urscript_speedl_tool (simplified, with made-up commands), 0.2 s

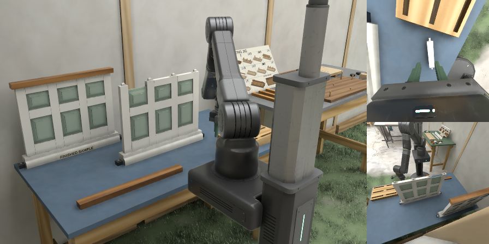R 183 719 1640, 0 100 0, 86 0 -51, 35. Base. Camera 821, 0 37 93, 100 0 0

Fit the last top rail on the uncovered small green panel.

speedl(in_tool([0.040, 0.039, 0.070, 0.00, -0.02, -0.04]), a=5)
rq_move(173)
set_base([0.000, 0.000, 0.00])
